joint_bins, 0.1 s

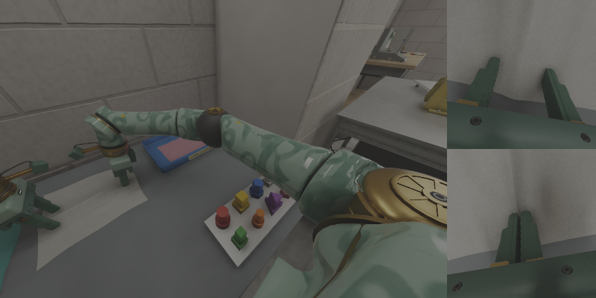R joints 103 9 -89 53 -115 96 -73, 664 -46 15, 1 19 -98, 100 -6 0, 2. L joints 109 18 -103 54 -98 90 -87, 675 135 15, -1 -19 -98, -100 6 0, 50. Torso joints 176. Base. Camera 204 -60 418, 55 -54 -63, -70 -71 0

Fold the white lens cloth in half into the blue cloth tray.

128 128 128 128 128 128 128 11 128 128 128 128 128 128 128 116 128 128 128 128
